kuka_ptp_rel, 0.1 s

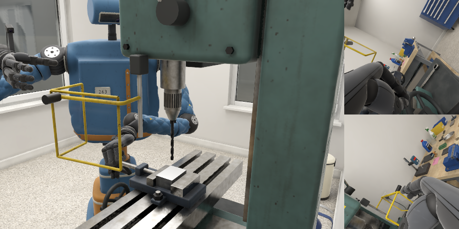R joints 48 53 -23 119 -120 48 -73, 563 -195 1273, 33 94 -12, 93 -34 -14, 96, tips 17 -13 122, 29 106 124, 6 107 125, -18 107 121. L joints 34 14 -57 104 -12 -55 23, 546 -16 939, 60 4 -80, -63 63 -45, 0, tips 16 -41 122, 24 -49 124, 6 -45 63, -14 -43 56. Torso joints 411. Camera 1379 -16 1356, -94 20 -26, 21 98 1

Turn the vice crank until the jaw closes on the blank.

L: PTP_REL {A1 0.45, A2 0.82, A3 0.58, A4 2.99, A5 1.50, A6 -2.46, A7 -0.94}
